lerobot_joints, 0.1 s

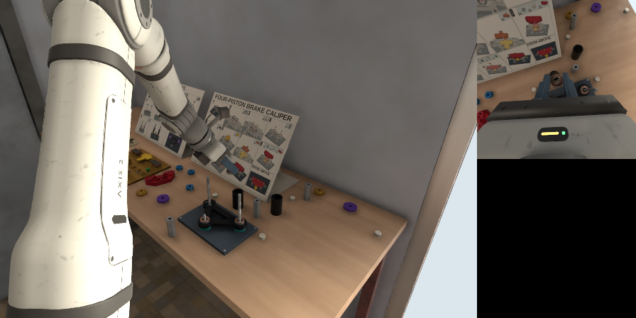R joints -37 29 106 -57 37 -78, 598 265 155, 57 -21 -80, -34 -94 0, 25. Torso joints 519. Base. Camera 46 -217 571, 68 56 -47, 63 -78 -1
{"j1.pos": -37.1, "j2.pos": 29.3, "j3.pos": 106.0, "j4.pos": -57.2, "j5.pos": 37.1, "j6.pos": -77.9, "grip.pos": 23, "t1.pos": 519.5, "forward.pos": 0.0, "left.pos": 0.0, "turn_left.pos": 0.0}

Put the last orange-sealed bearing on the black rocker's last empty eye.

{"j1.pos": -42.7, "j2.pos": 29.0, "j3.pos": 105.8, "j4.pos": -55.4, "j5.pos": 40.4, "j6.pos": -75.4, "grip.pos": 0, "t1.pos": 519.4, "forward.pos": 0.1, "left.pos": 0.0, "turn_left.pos": 0.0}
